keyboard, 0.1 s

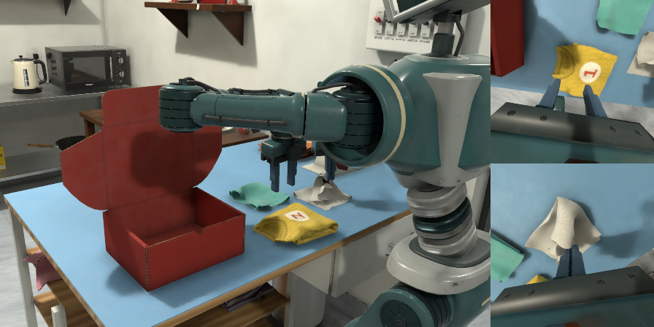R 276 494 1302, 5 100 -1, 99 -5 14, 2. L 108 425 1057, 4 100 8, 77 -8 63, 44. Base. Camera 570, 1 33 94, 100 -3 0

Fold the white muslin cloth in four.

R> a5 r4 w1 e3 l1 x2
